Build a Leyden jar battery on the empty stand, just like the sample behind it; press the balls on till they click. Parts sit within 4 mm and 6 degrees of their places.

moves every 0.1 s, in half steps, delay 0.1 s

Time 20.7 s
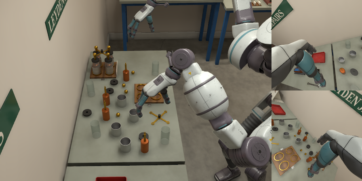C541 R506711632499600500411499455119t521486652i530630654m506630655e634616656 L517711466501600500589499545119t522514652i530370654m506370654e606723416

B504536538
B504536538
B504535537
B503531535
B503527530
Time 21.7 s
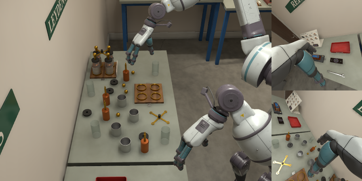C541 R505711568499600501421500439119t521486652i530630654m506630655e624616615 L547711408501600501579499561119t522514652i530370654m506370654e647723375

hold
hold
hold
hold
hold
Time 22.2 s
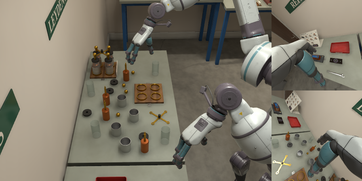C541 R504711569499600501421499439119t521486652i530630654m506630655e624616616 L547711409501600501579499561119t522514652i530370654m506370654e646723375

hold
hold
hold
hold
R500500497499500501500
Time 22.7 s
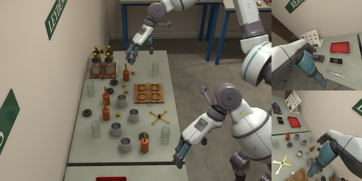C541 R504711570499600500421499439119t521486652i530630654m506630655e624616616 L547710409501600501579499561119t522514652i530370654m506370654e646723375

R494502494496498504500
R490504490493496507500e498512516
R486506486490496510500e497516520
R485506478488496514500e497522528
R481504474484496518500e495532541
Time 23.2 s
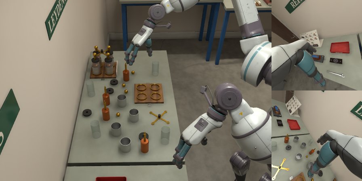C541 R502712567494600495423492437119t521486652i530630654m506630655e624618619 L547710409501600501579499561119t522514652i530370654m506370654e646723375

R478504471483496522500e493540548
R475506471481498524500e492548552
R472506468481500527500e489556555
R468506467480502528500e486562558
R470506465481504529500e482570559
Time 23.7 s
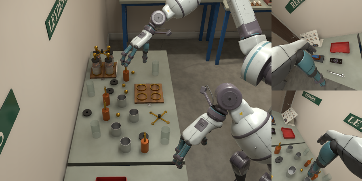C541 R495712558474594480428467439119t521486652i530630654m506630655e622629630 L547710409501600501579499561119t522514652i530370654m506370654e646723375

R470506468482508528500e479576559
R474510470485512525500
R475514471488514522500
R479520470493516518500e469594549
R486528469496518513500e464600543
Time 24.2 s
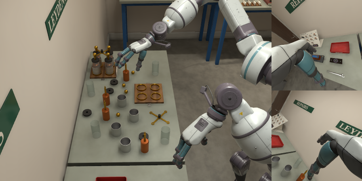C541 R487714550452583471433444451119t521486652i530630654m506630655e616647644 L547710409501600501579499561119t522514652i530370654m506370654e646723375

R494538470501518507500e461602537
R498542474507518504500e458598529
R499550484517520500500e456592520
R503556494524520496500e456584512
R508556500526518489500e457578505
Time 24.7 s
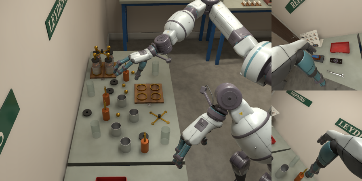C541 R485725545445582485428445459119t521486652i530630654m506630655e606671652 L547710409501600501579499561119t522514652i530370654m506370654e646723375

R507540507516522482500e460570499
R503522514503528475500e463564496
R501508516495532472500e463560494
R505502511492530472500e463558491
R511502506492526472500e465554489
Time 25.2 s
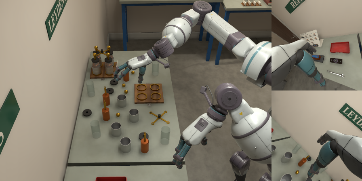C541 R487733548461592500411463474119t521486652i530630654m506630654e596689652 L547710409501600501579499561119t522514652i530370654m506370654e646723375

R518502502494522470500e465544484
R524502496496518470500e466536482
R526498495498514472500e468536484
R526496492498510474500
R524494491499508479500
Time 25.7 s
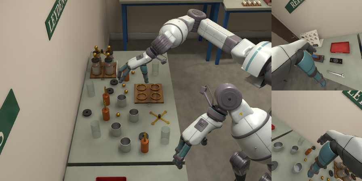C541 R494734548486599500402486490119t521486652i530630654m506630654e588700649 L547710409501600501579499561119t522514652i530370654m506370654e646723375

R521498493499506482500
R517494495500504486500
R513496496500502489500
R510498496
R504498499500502497500
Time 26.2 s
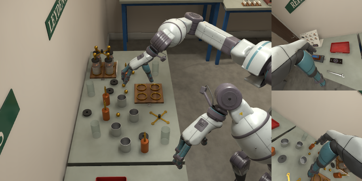C541 R499734546499600500400499493119t521486652i530630654m506630654e584703646 L547711409501600501579499561119t522514652i530370654m506370654e647723375

hold
hold
R497520500t500501500i500499500m500499500
R493542498t500504501i500496501m500496500
R490566498t500507501i500493501m500492500
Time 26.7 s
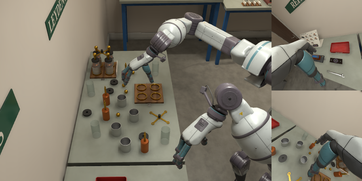C541 R499736546500600500400500494119t521487652i530628654m506630654e583704645 L547710409501600501579499561119t522514652i530370654m506370654e646723375

R487580498t500509501i500491501m500490500e503506503
R487590498t500510500i500490500m500489500
R486590497t500511500i500490500m500489500
R487592498t500511500i500490500m500489500
R487594498t500511500i500490500m500489500
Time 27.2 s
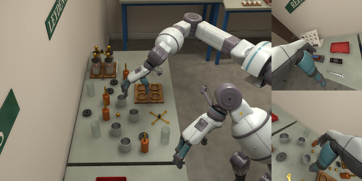C541 R496757545500600500400500494092t522502653i530614655m506614654e583705646 L547710409501600501579499561119t522514652i530370654m506370654e646723375

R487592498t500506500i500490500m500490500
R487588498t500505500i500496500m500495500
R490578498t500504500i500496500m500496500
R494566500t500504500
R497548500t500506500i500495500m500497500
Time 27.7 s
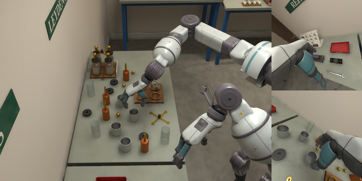C541 R493779545500600500400500494071t522512653i530603655m506603654e581708644 L547711409501600501579499561119t522514652i530370654m506370654e646723375

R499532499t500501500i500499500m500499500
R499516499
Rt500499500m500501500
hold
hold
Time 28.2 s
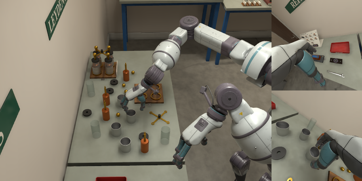C541 R493785545500600500400500494067t522514653i530601655m506602655e580709643 L547710409501600501579499561119t522514652i530370654m506370654e646723375

hold
hold
R480498494
R461496485
R444498479
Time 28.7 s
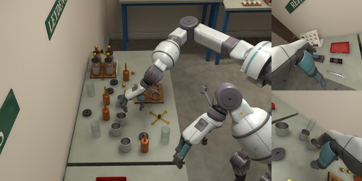C541 R490784544500600500400500494067t522514653i530601655m506602654e579710642 L547710409501600501579499561119t522514652i530370654m506370654e646723375

R441500476
R452502482501500501500
R469502488
R486502497
hold
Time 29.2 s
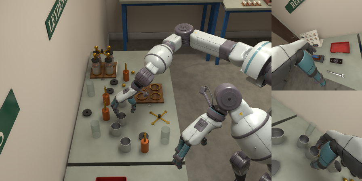C541 R479785540500600501400500494067t522514653i530601655m506602654e572718636 L547711409501600501579499561119t522514652i530370654m506370654e646723375

hold
hold
R487502493500494500500
R475502488500488500500
R473502490500488500500
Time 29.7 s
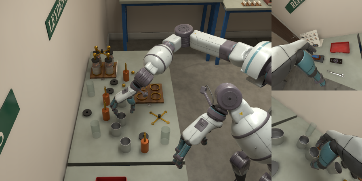C541 R477785539500600501400500491067t522514653i530601655m506602654e571718635 L547710409501600501579499561119t522514652i530370654m506370654e646723375

R482502493499490501500
R490502496
hold
hold
hold
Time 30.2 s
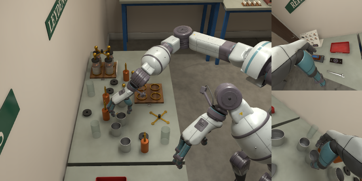C541 R474785537499600500401499486067t522514653i530601655m506602654e570720633 L547710409501600501579499561119t522514652i530370654m506370654e646723375

R500516500
R501532499
R501542499
R500538500
R500534503
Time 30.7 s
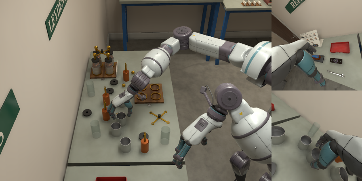C541 R474791537499600500401499486067t522514653i530601655m506602654e570721633 L547710409501600501579499561119t522514652i530370654m506370654e646723375

R501526501
R500516500
hold
R500502500
hold
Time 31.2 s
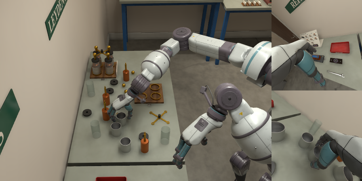C541 R474796537499600500401499486067t522514653i530601655m506602654e569723632 L547710409501600501579499561119t522514652i530370654m506370654e646723375

hold
Rt500504500i500497500m500496500
R497500500501500499500t500507500i500493500m500493500
Rt500510500i500490500m500490500
Rt500504500i500495500m500495500
Rt500498500i500499500m500495500
Rt500503499i500497499m500499499
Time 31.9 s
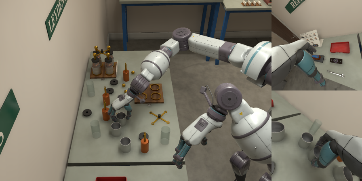C541 R474796537500600501401500486054t522520653i530594655m506594655e569723632 L547710409501600501579499561119t522514652i530370654m506370654e646723375

Rt500511499i500492499m500498499
Rt501518498i500489498m500497499
R500496500t501518497i500489498m500496499
R500490500t501518497i500487498m500493499
R501474501
R505454509
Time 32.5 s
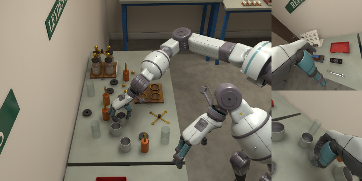C541 R474796538500600501401500486051t522522653i530593655m506593654e569723632 L547711409501600501579499561119t522514652i530370654m506370654e646723375

R514432531
R522422557
R531430578
R538448591e565428559
R539466598e575428558
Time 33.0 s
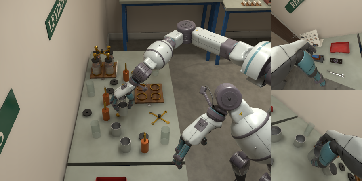C541 R478780547499600501401499486050t522522653i531592655m506593655e577712640 L547711409501600501579499561119t522514652i530370654m506370654e646723375

R540476603e581424553
R542486604e584420547
R545492604e583428540
R540492605e580436534
R542502604
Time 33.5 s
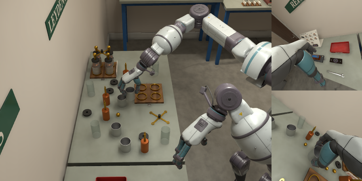C541 R488774573499600501401499486050t522522653i531592655m506593655e597693653 L547711409501600501579499561119t522514652i530370654m506370654e646723375

R542510604
R542514604
R540520603
R539528598e558468511
R535538586e545480509
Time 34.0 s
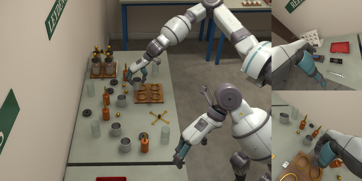C541 R499777600499600501401499486050t522522653i531592655m506593655e616679659 L547711409501600501579499561119t522514652i530370654m506370654e646723375

R528544570e528492506
R516542543
R507536519
R501522501
R500510500
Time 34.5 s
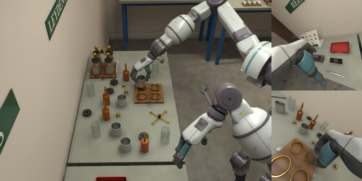C541 R505787615500600500401500486050t522522653i531592655m506593655e621677660 L547710409501600501579499561119t522514652i530370654m506370654e646723375

hold
hold
hold
hold
R501504499t502518497i499487498
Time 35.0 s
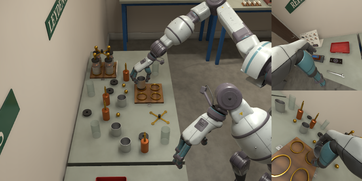C541 R505788615500600501401500486050t522522653i531592655m506593655e621677660 L547710409501600501579499561119t522514652i530370654m506370654e646723375

R503508497501500501500
R503512497
R501512499
R500512500
R500512500t501513498i499490498m501495499
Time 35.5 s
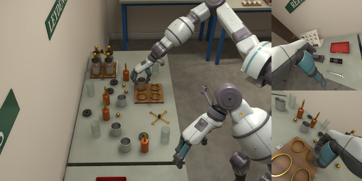C541 R505791615499600501401499486050t522522653i530592655m506592655e620678660 L547710409501600501579499561119t522514652i530370654m506370654e646723375

R500510500t500505500i500497500m500498500
Rt500499500i500501500m500501500
hold
Ri500501500m500501500
Rt500499500i500501500m500501500
Rt500497500i500503500m500503500
Rt500494500i500508500m500507500
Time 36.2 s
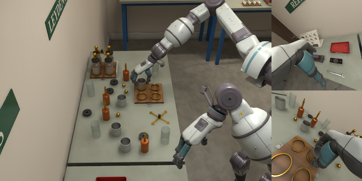C541 R505793615499600501401499486054t522520653i530594655m506594655e620679660 L547710409501600501579499561119t522514652i530370654m506370654e646723375

Ri500506500m500506500
Rt499498500
Rt499501500i499500500m500500499
R500484500t499500500i499501500m500501500
R500460500t500499500
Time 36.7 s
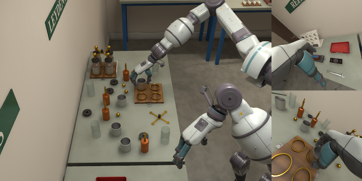C541 R505793615499600501401499486065t521515653i530601655m506600654e620679660 L547710409501600501579499561119t522514652i530370654m506370654e646723375

R493444493499498501500
R485444481499494501500e506484497
R465458458500488500500e479506495
R443472435499484499500e451526492
R428488419499480499500e430542487
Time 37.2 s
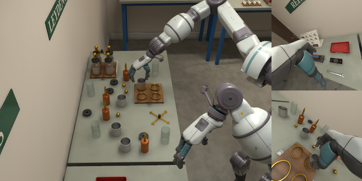C541 R501780609498600501402499480067t521514653i529602655m505601655e620676660 L547710409501600501579499561119t522514652i530370654m506370654e646723375

R424496415500478500500e424552484
R427504415500476500500e418560479
R430506415500476500500e423566477
R432514421499478501500
R439520428499482501500
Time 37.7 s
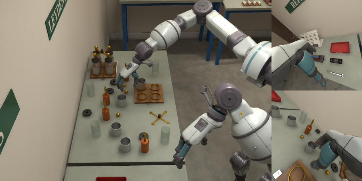C541 R482780587500600500408500461067t521514653i529602655m505601655e601690655 L547710409501600500579499561119t522514652i530370654m506370654e646723375

R454524450499486501500
R474522470500492503500
R489514488500496503500
R499506496
hold
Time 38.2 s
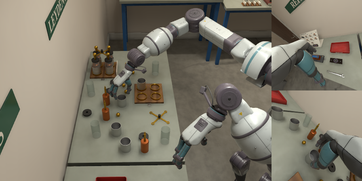C541 R474785578499600500412499452067t521514653i529602655m505601655e589700649 L547711409501600501579499561119t522514652i530370654m506370654e646723375

hold
R500516500
R500532500
R500542500501500499500
R499540501
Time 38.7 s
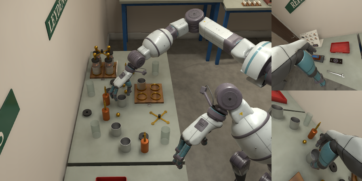C541 R474789578499600500412499453067t521514653i529602655m505601655e588701649 L547710409501600501579499561119t522514652i530370654m506370654e646723375

R500534500
R500524500
R500514500
R500508500
hold
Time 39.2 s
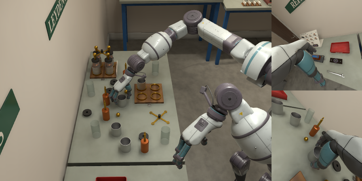C541 R474796578499600500412500452067t521514653i529602655m505601655e587703648 L547710409501600501579499561119t522514652i530370654m506370654e646723375

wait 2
Rt500504500i500497500m500496500
R500498500t500507500i500493500m500493500
Rt500510500i500490500m500490500
Rt500504500i500495500m500494500
Rt500499500i500495500m500495500
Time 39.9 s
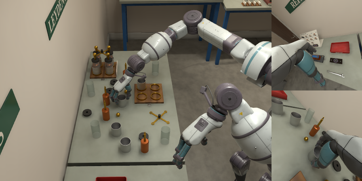C541 R474796578499600500412500452055t521520653i529595655m506595655e587703648 L547710409501600501579499561119t522514652i530370654m506370654e646723375

Rt500505499i500495499m500498499
Rt501513498i500492498m500497498
Rt501520497i500490498m500496498
R500498500t501518497
R501492501t501518497i500488498m501493499
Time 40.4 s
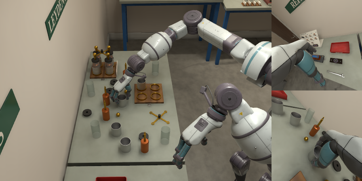C541 R474796578499600500412500452051t521522653i530592655m505593654e586703648 L547710409501600501579499561119t522514652i530370654m506370654e646723375

R506474503
R513454507500498500500
R535436522499494501500
R557428539500490500500e566446534
R574432551500486500500e580442537
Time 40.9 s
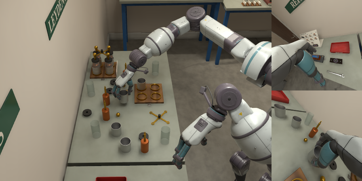C541 R478787581499600500413499450050t521522653i530592655m506593655e591698650 L547711409501600501579499561119t522514652i530370654m506370654e646723375

R581440555499484499500e588446537
R585452560499484499500e591452534
R588460560499484499500e596464533
R591468560500484497500e597476532
R592474561500484497500
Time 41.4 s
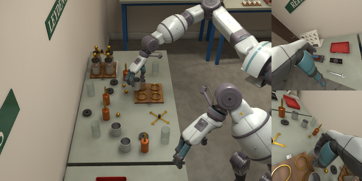C541 R499773595498600500421498439050t521522653i530592655m506593655e613685659 L547711409501600501579499561119t522514652i530370654m506370654e646723375

R592484564500484497500
R593498565500482497500
R589520561500482497500
R581542555499484499500t502518497m500493498
R557564539499490499500
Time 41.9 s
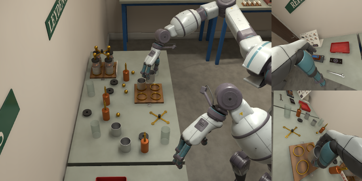C541 R523773611498600500431499428050t521522653i530592655m506593655e638684666 L547710409501600501579499561119t522514652i530370654m506370654e646723375

R533574523500494497500
R513564507
R504544501
R500522500
R501508501
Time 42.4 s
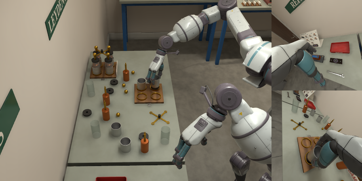C541 R529788615499600500433499425050t522522653i530592655m506592654e643690668 L547711409501600501579499561119t522514652i530370654m506370654e646723375

hold
R500500500
hold
hold
R501504499
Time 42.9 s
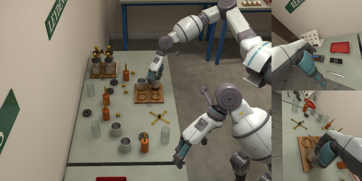C541 R529789615499600500433500425050t522522653i530592655m506592654e642690668 L547710409501600501579499561119t522514652i530370654m506370654e646723375

R503510497
R501514499
R500514500
R500514500
R500512500t502514498i500491499m500495499
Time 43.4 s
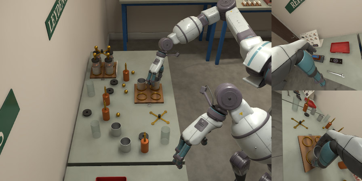C541 R529791615499600500433500425050t522522653i530592655m506592654e641691668 L547710409501600501579499561119t522514652i530370654m506370654e646723375

R500508500t501505500i500497500m500498500
R500504500t500499500i500501500m500501500
hold
Rt499500500i500501500m500501500
Rt500499500i500501500m500501500
Rt500497500i500503500m500503500
Rt500494500i500506500m500506500
